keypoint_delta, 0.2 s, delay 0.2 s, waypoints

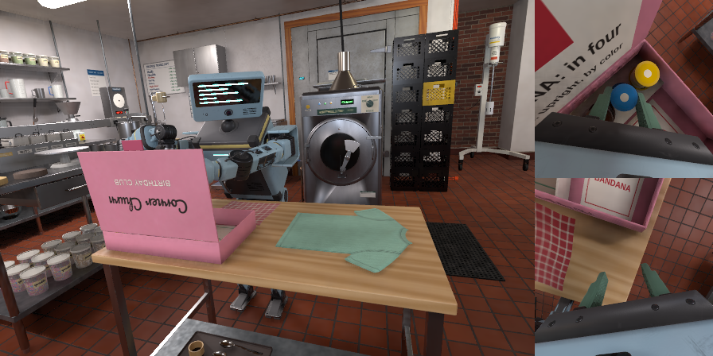R -440 284 1260, 4 98 -20, -98 0 -18, 60. L -479 373 940, -48 87 -13, -27 0 96, 41. Base. Camera 436, -2 24 97, 100 7 0

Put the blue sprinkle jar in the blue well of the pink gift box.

R500500500 L500499500498500505501500495
